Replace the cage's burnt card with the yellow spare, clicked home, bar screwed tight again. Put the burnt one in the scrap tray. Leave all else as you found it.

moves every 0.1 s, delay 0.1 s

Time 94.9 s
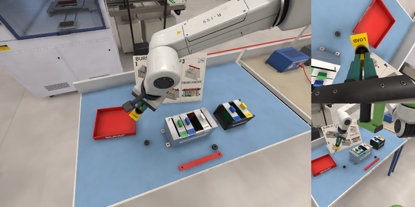C553 R482602316467591525427459555011e571511308

R449527506514526513500
R451535508518527513500
R455541510521527512500
R461544510522525511500
R468545509522523509500e429558475
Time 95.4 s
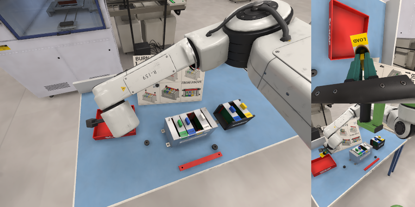C553 R456620320470571564470429564011e537540307

R474540507520520506500e429541469
R481530505516515503500e439526468
R488518504511510502500e460515476
hold
R500501501502501500500
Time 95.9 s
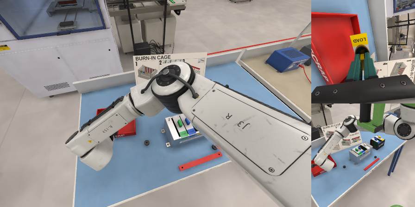C553 R445636322487548587493412547011e512553295

hold
hold
hold
hold
R501500500
hold
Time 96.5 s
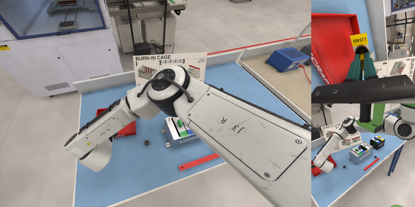C553 R445636323487547587493412546011e512553295

hold
hold
R499508505e494500496
R499517511e490504493
R499523512e491509491
R499523508
